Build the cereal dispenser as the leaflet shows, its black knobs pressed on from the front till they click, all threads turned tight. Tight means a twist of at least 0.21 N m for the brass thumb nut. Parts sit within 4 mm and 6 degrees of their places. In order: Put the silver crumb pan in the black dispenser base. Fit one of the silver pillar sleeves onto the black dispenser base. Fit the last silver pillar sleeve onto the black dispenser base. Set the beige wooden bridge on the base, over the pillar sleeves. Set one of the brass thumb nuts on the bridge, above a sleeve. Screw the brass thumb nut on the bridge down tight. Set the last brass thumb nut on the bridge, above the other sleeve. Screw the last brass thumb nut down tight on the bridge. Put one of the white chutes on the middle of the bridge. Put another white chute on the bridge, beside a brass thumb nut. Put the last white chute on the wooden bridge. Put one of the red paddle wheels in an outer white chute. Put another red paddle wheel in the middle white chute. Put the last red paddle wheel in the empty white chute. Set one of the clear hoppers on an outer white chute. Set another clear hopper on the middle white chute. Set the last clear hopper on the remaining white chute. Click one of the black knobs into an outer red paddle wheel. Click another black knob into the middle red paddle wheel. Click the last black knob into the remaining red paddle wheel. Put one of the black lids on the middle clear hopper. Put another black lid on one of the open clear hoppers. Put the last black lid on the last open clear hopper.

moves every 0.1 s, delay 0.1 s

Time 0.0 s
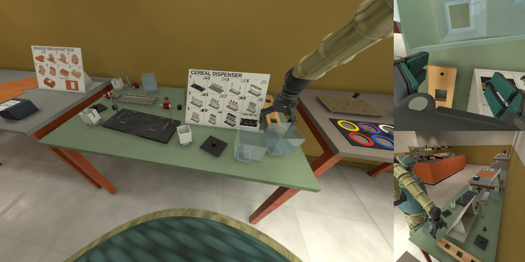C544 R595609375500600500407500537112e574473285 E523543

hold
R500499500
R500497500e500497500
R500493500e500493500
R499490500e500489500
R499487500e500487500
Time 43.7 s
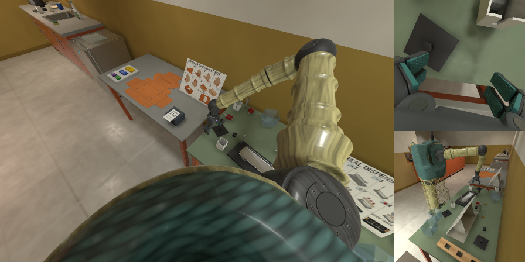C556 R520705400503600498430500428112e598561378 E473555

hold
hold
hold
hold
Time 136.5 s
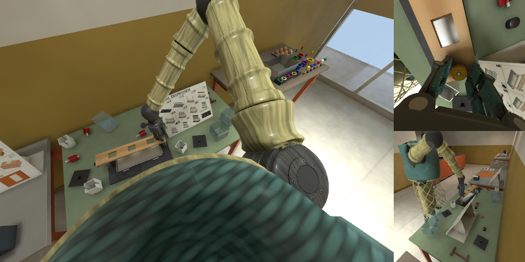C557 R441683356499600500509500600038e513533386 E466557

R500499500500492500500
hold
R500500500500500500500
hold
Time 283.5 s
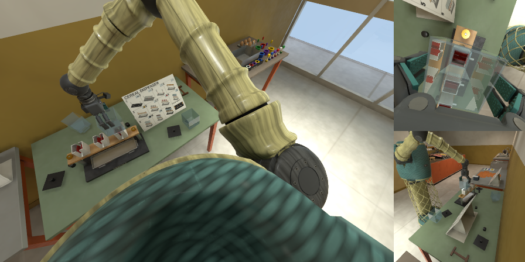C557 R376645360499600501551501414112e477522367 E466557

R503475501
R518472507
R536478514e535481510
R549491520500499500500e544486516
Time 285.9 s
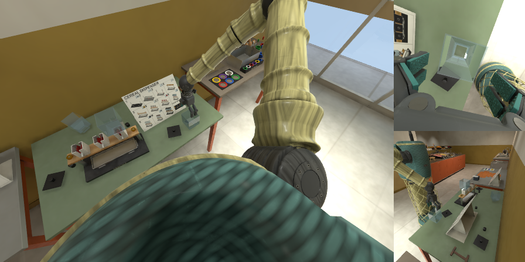C557 R485678405499600502560502420112e565531387 E466557

hold
hold
hold
R499500499
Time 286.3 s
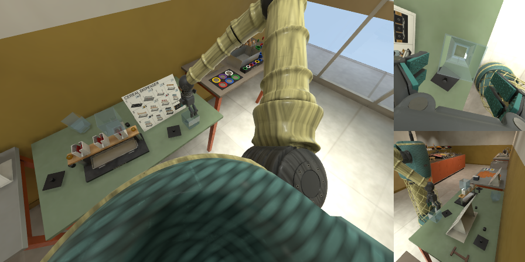C557 R484678405499600502560502420112e565531387 E466557

R498499499
hold
hold
hold
R503516501
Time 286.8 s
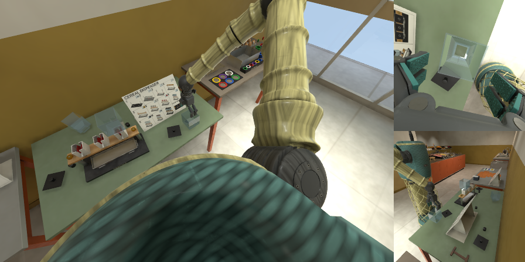C557 R484677405499600502560502420112e564531387 E466557

R506532503e491520508
R506538504500499500500e490524509
R503534503500499500500e489522508
R502526501
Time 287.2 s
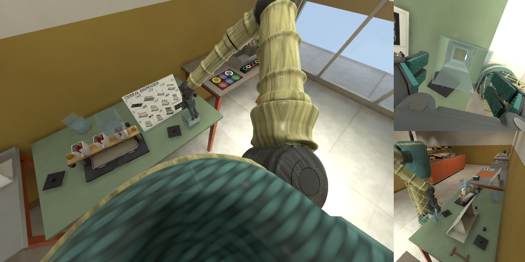C557 R486689406500600502561501420112e561538390 E466557

R500518499
R500509499
hold
hold
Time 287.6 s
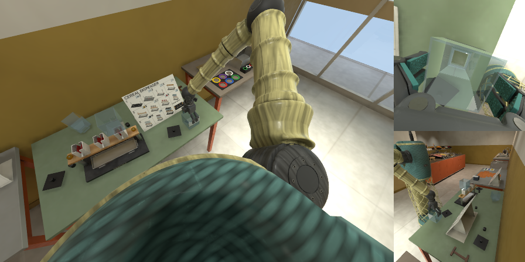C557 R487698406500600502561501421112e557543392 E466557

hold
R499499499500500500484
hold
hold
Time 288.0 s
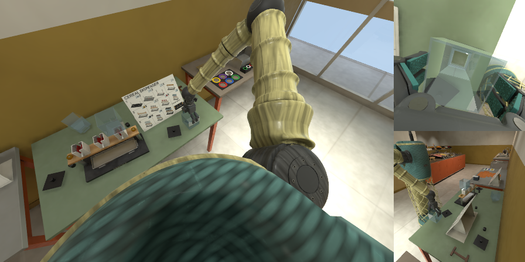C557 R487698406500600502561501421112e557543392 E466557

hold
hold
hold
R500486500
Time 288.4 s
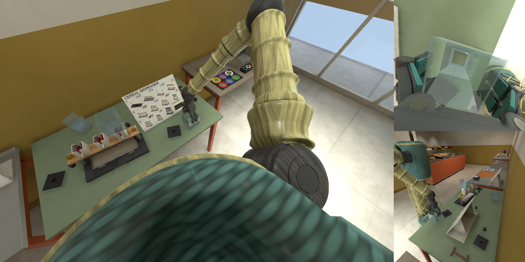C557 R486698406500600501561501421100e557543392 E466557

R498473497e511484494
R491470484e505481494
R484475470e493481495
R478484461e481484497
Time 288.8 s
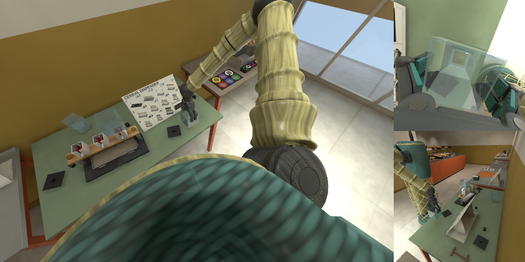C557 R484687401499600502561502421100e559537390 E466557

R475493455e472489499
R475497454e468493500
R476499454e467496500
R475500453e466499500
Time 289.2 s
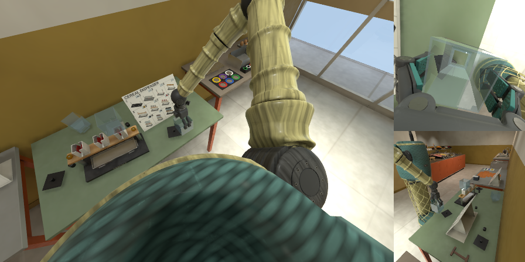C557 R473684382500600502561502421100e548531389 E466557

R475500453e466500500
R475500453e464502499
R474499454e463503498
R475499454e461505496
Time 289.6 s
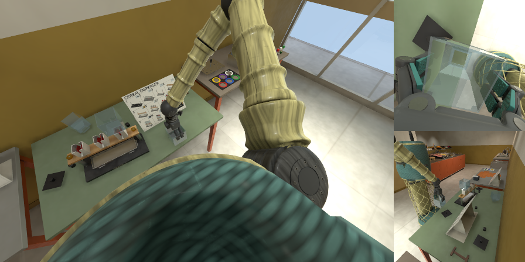C557 R462685362500600502561502421100e532531389 E466557

R476500455e462506496
R478500459e467507496
R482499466e473506496
R490499481
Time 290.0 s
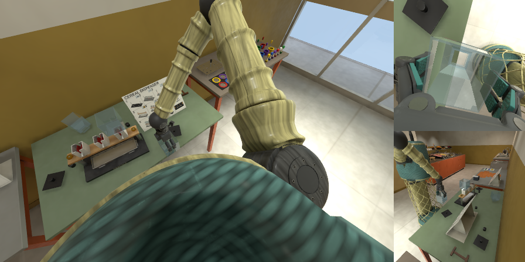C557 R452685343500600502561501421100e516533387 E466557

R497499494
hold
hold
hold
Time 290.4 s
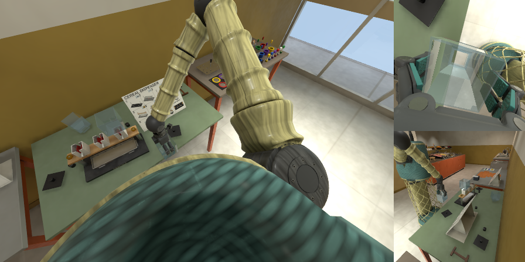C557 R450684340499600501561501421100e511534386 E466557

hold
B501500503
B504500511
B508500521
